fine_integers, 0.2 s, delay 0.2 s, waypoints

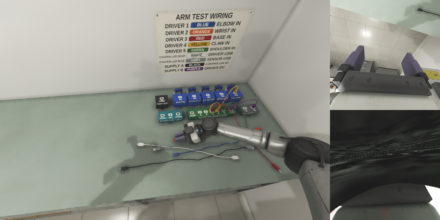R 521 -135 846, 3 88 -47, -100 3 0, 11. L 311 366 1218, 0 0 -100, 0 -100 0, 94. Base. Head -10 52. Camera 234 -13 1471, 61 -11 -79, -17 -98 0
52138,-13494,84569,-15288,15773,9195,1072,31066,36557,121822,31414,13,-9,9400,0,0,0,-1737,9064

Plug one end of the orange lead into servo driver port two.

52147,-13630,87399,-15285,15775,9190,0,31015,36544,121861,31414,13,-10,9400,67,-43,-7,-1607,9069
